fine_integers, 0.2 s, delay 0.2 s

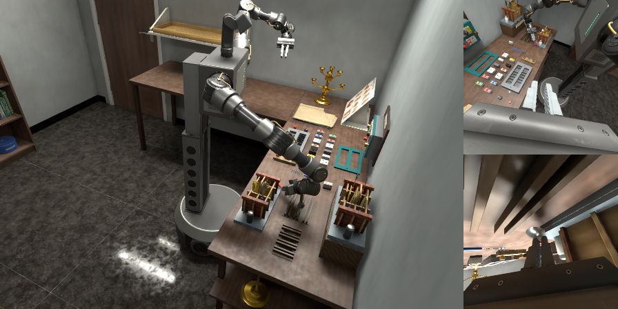R 473 -304 45, -49 56 -67, -75 -66 0, 5. L 312 464 487, 5 -79 -60, -100 -5 -2, 15. Base. Camera 430 -1484 1063, -17 79 -58, 97 25 6
47270,-30388,4529,-23681,10722,10572,471,31212,46444,48733,17149,-16504,8754,1471,0,0,0

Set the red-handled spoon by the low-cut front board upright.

47422,-30624,13846,-25629,8340,10536,0,31196,46475,48726,17145,-16502,8760,1471,-1,0,0
